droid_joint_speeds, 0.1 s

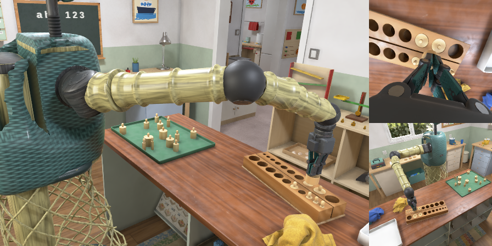R joints 118 61 37 74 -68 -69 14, 759 -680 152, -1 1 -100, -21 -98 -1, 5. Torso joints 695. Base. Camera -284 -1191 727, 57 74 -36, 80 -60 3

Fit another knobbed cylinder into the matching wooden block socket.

[-0.23, -0.11, 0.02, -0.61, 0.26, -0.03, -0.51, 1.00, -0.001, 0.000, 0.000, 0.00]
